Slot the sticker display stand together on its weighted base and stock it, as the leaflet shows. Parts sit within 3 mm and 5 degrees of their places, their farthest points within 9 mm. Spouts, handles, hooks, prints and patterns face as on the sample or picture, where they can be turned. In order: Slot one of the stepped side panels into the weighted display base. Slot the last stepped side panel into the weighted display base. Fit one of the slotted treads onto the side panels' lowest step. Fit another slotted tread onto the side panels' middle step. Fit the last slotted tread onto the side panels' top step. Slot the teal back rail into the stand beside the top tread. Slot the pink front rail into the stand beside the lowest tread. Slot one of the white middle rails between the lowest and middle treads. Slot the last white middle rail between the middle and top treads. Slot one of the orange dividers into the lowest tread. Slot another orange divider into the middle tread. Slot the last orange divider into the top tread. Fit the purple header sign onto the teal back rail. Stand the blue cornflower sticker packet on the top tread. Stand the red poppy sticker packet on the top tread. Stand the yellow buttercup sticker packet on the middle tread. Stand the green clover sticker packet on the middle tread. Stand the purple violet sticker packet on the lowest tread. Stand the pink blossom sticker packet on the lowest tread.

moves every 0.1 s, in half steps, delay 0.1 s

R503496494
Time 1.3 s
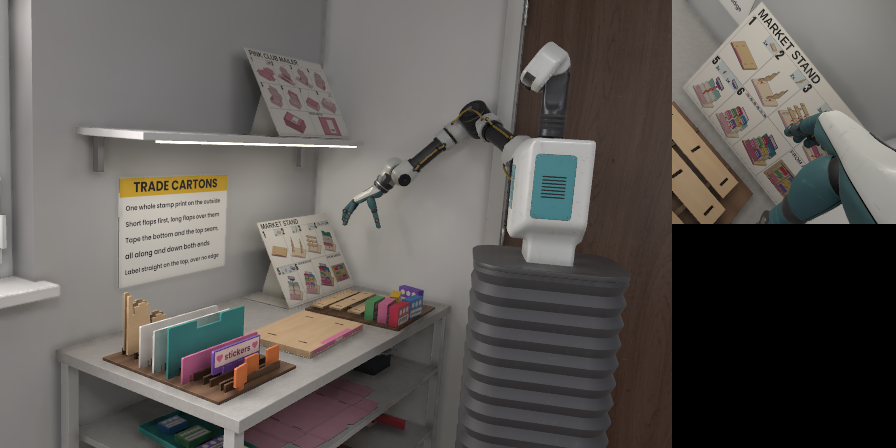C508 R529573781500600500402500520096t515488623i521606624m504606625r487607622l472604602e616478752

hold
Ri501500500r500489501l500498501
Ri502500500m501500500r500458494l502476507
Rm502500500r502437467l506446496
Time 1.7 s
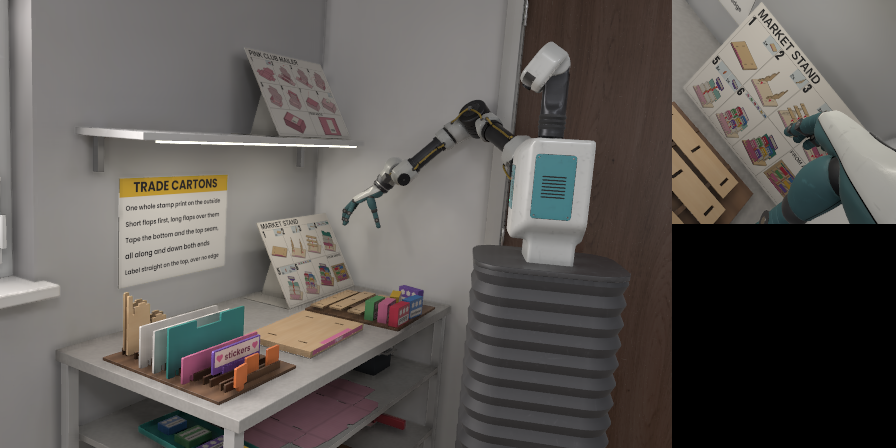C508 R529573781500600500402500520096t515488623i522605624m504606625r487598623l472602604e615478752

Rm502500500r503451448l507440468
Ri501500500l505464455
Rl501491466
R503498494l500501485
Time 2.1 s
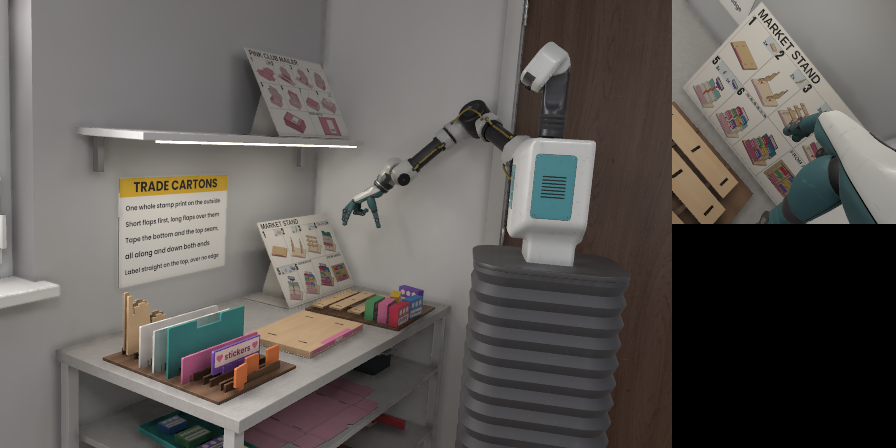C508 R529573781500600500402500520096t515488623i523605624m506606625r490539572l479537569e615478752

Rr500501495
R503492494l500500497
R503476494e506486503
R503462494e506470501
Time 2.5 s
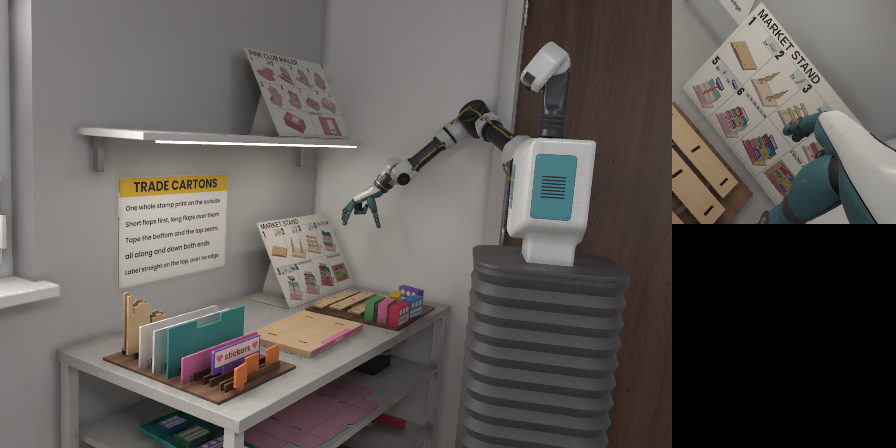C508 R529572781500600500402500520096t515488623i524605624m506606625r490540566l478539560e615478752

R503456494e500462500
R503468494e496468501
Re495484503
hold
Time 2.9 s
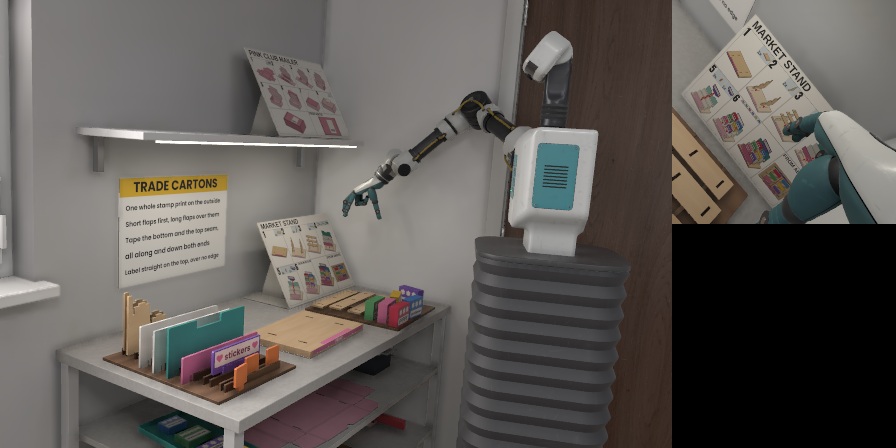C508 R529565781500600500402500520096t515488623i524605624m506606625r490540566l478539559e615471752

hold
hold
hold
Rt500505501i500493501m500494500
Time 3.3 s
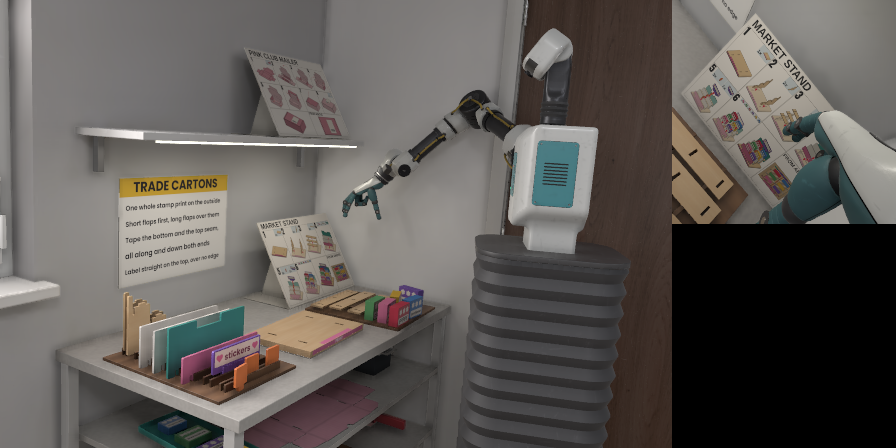C508 R529565781500600500402500520096t515488623i524605624m506606625r490540566l478539559e615470752

Rt500512501i500485501m500488500
Rt500513501i500486501m500488500
Rt500513500i500489500m500488500
Rt500512500i500489500m500488500
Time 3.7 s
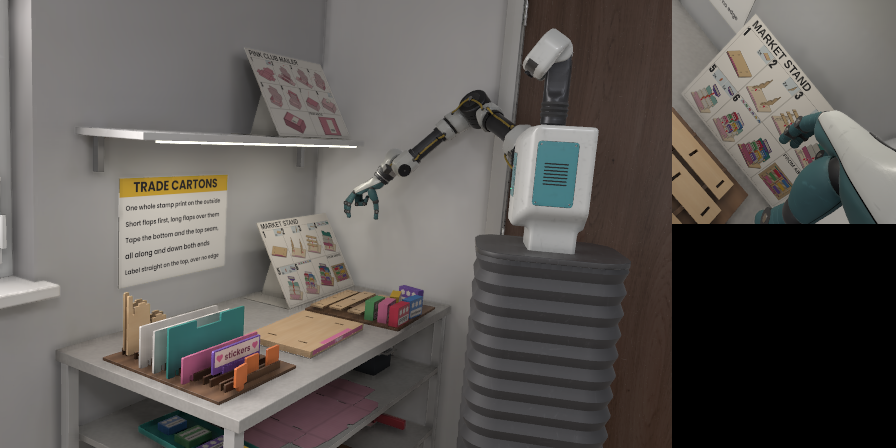C508 R529565781500600500402500520076t515501624i524590626m506594625r490540566l478539559e615470752

Rt500513500i500490500m500488500
Rt500512500i500489500m500488500
Rt500511500i500488500m500488500
Rt500510500i500487500m500488500
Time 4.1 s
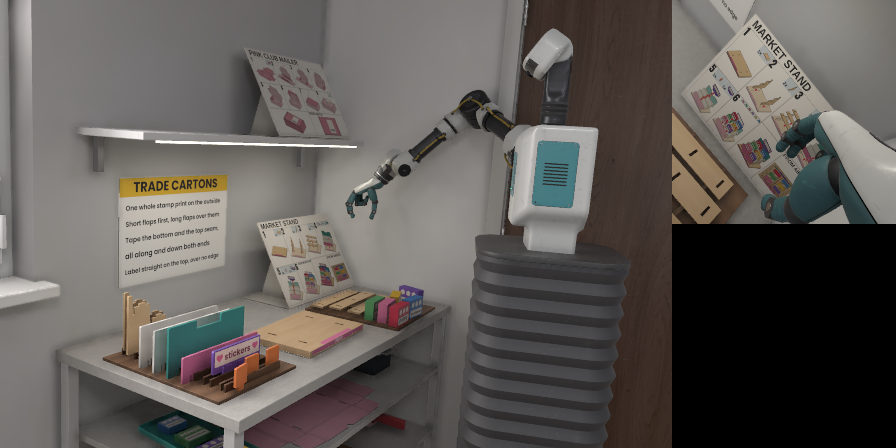C508 R529565781500600500402500520046t515516624i524576626m506578625r490540566l478539559e615470752

Rt500509500i500487500m500488500
Rt500510500i500493500m500489500
Rt500509500i500496500m500494500
Rt500504500m500497500
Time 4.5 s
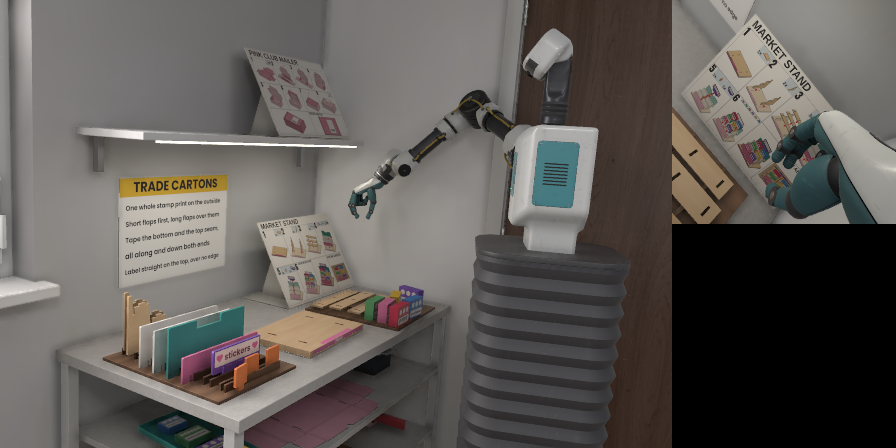C508 R529565781500600500402500520020t515528625i524563626m506563626r490540566l478539559e615470752

Rt500500499i500498499
Rt500502500i500499500
Rt500502500
hold
hold
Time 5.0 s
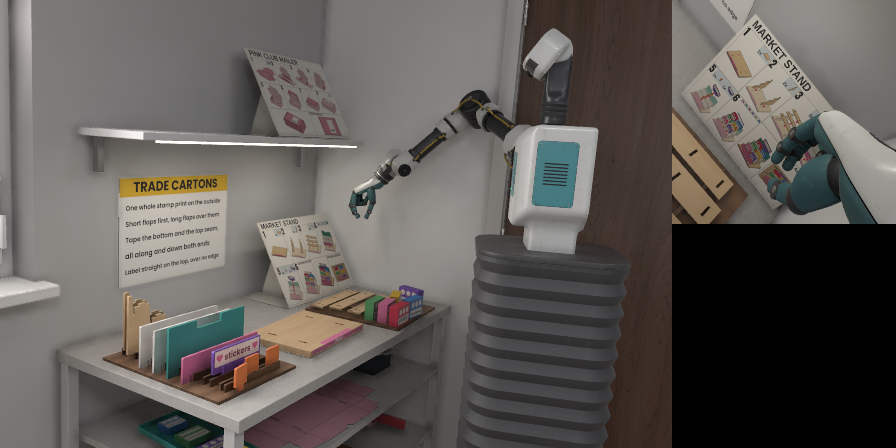C508 R529565781500600500402500520014t515532624i524561626m506562626r490540566l478539559e615470752

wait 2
B501501500
B503505501
B506512501
B509519502
B512525502
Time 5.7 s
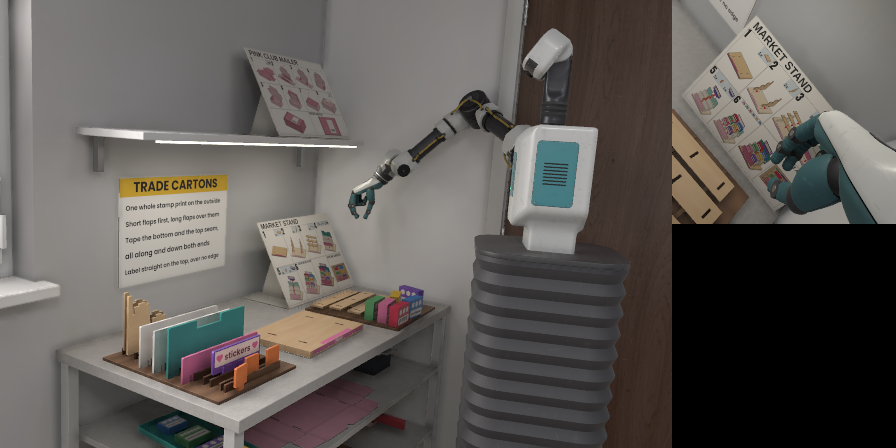C508 R529565780500600500402500520014t515532624i524561626m506562626r490540566l478539559e613470750

B515530503
R502498490 B519536504
B521541505
B523545505
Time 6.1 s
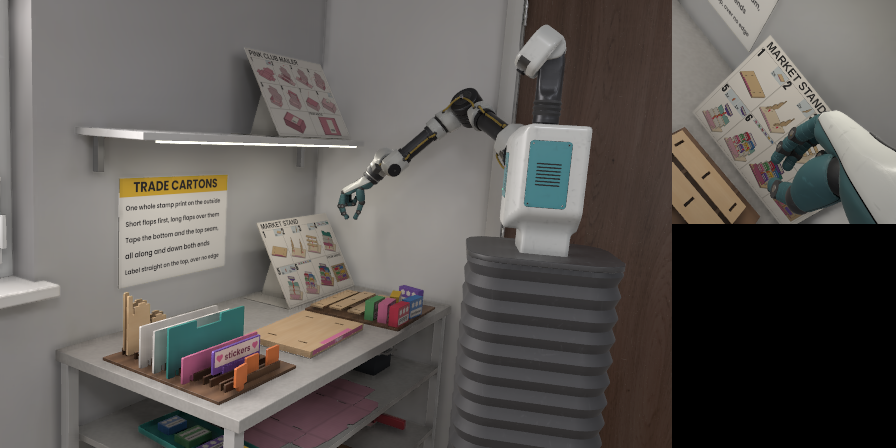C508 R518565767500600500402500519014t515532624i524561626m506562626r490540566l478539559e603470738

B525550505
B528554505
B529558506
B531561507
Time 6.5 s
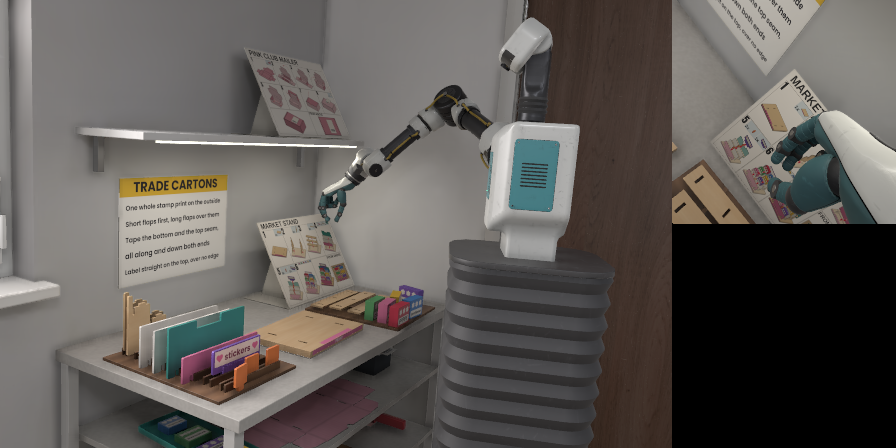C508 R501565747500600500402500518014t515532624i524561626m506562626r490540566l478539559e587470720

B531563507
B532564507
B533565507
B533565507
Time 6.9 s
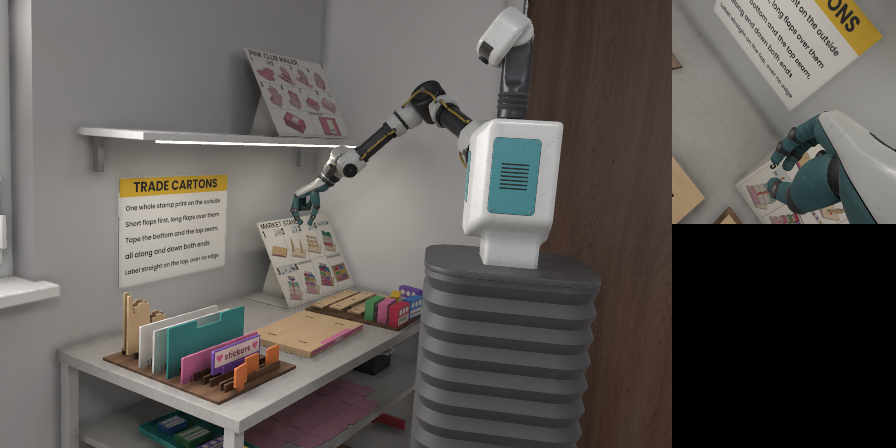C508 R480565720500600500401500516014t515532624i524561626m506562626r490540566l478539559e567470695

B533565506
B533565507
B533564507
B531562507
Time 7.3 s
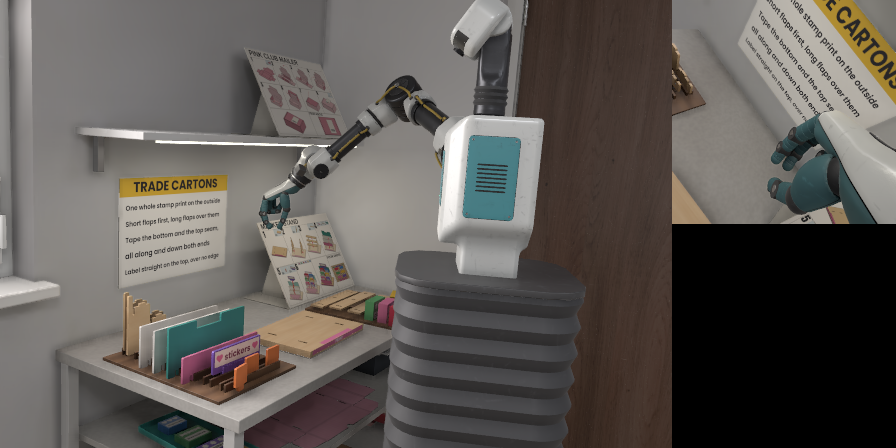C508 R459565693500600500401500514014t515532624i524561626m506562626r490540566l478539559e546470669

B530560506
B528556505
B526551505
B524547505
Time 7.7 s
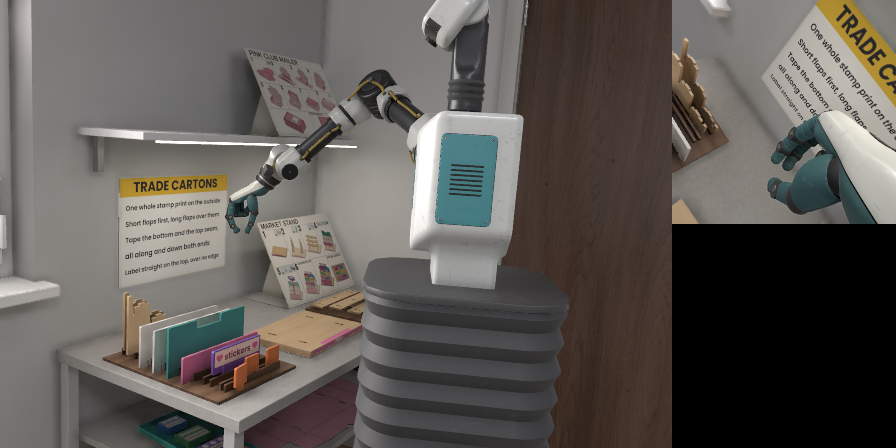C508 R440565666500600500401500512014t515532624i524561626m506562626r490540566l478539559e528470645

B522544505
B519538504
B517533504
B514527503
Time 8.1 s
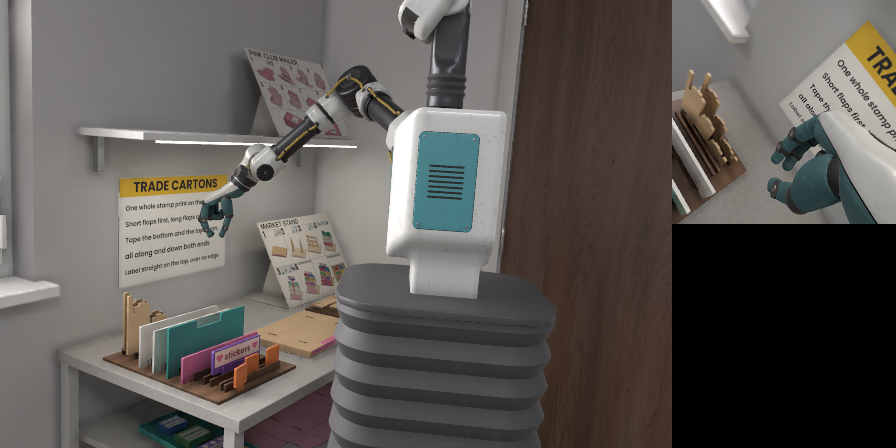C508 R426565648500600500401500511014t515532624i524561626m506562626r490540566l478539559e515470627

B511522502
B508515501
B504509501
hold
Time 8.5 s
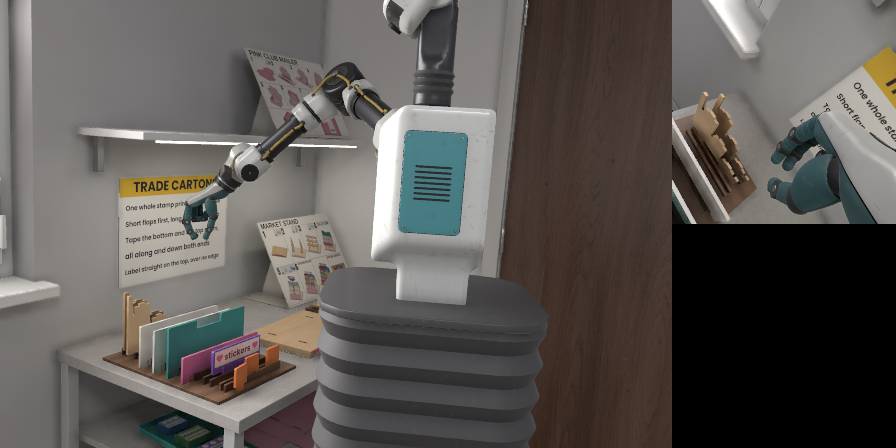C508 R419565637500600500400500510014t515532624i524561626m506562626r490540566l478539559e508470618

hold
hold
hold
hold
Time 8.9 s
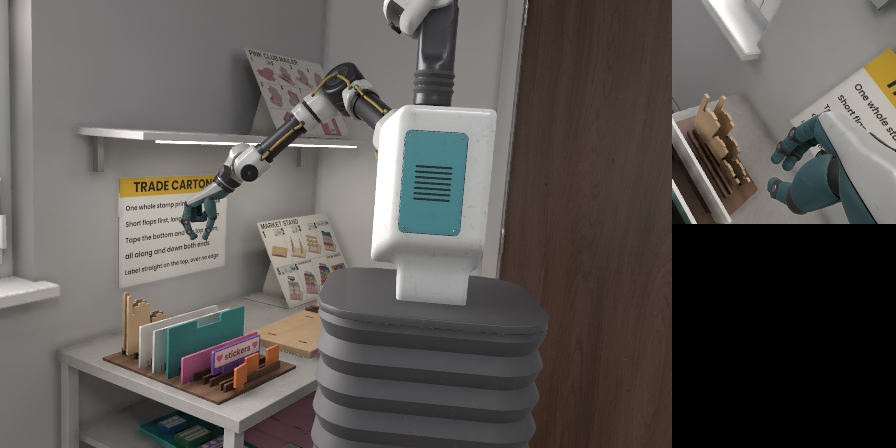C508 R419565637500600500400500510014t515532624i524561626m506562626r490540566l478539559e507470617

hold
hold
hold
hold
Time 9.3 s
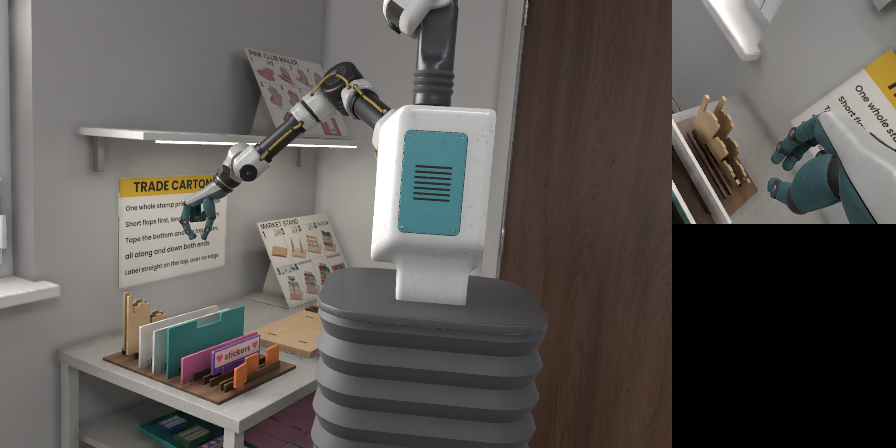C508 R419565637500600500400500510014t515532624i524561626m506562626r490540566l478539559e507470617

hold
R505496497
R506494501
R511490508502502500500
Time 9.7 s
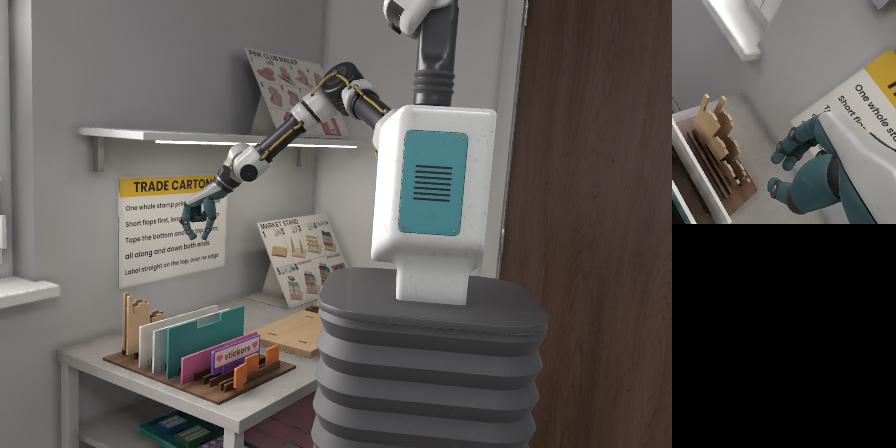C508 R419565637500600500400500510014t515532624i524561626m506562626r490540566l478539559e507470617

R514488515
R518488522504504501500
R521486528504506503500
R526488535504506503500
